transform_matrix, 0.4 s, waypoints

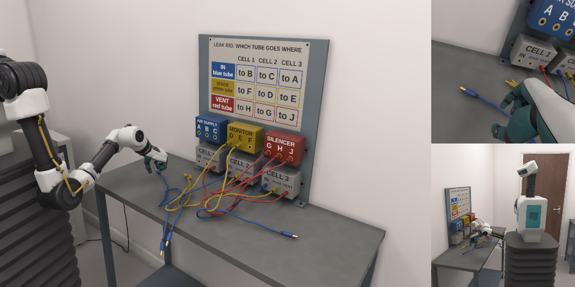R 436 -293 65, 16 23 -96, 82 -58 0, 17, tips 15 24 124, 15 69 125, 7 43 74, -10 40 66, -21 39 59. Base. Camera -557 -994 636, 86 37 -36, 40 -91 1
matrix: 0.554 0.817 0.161 0.436 0.784 -0.577 0.227 -0.293 0.278 0.001 -0.960 0.065; gripper: 0.017; thumb: 0.015 0.024 0.124; index: 0.015 0.069 0.125; middle: 0.007 0.043 0.074; ring: -0.010 0.040 0.066; little: -0.021 0.039 0.059
base: 0.000 0.000 0.000

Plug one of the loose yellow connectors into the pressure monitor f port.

matrix: 0.572 0.806 0.151 0.440 0.778 -0.591 0.213 -0.305 0.261 -0.004 -0.965 0.069; gripper: 0.013; thumb: 0.015 0.029 0.124; index: 0.015 0.065 0.125
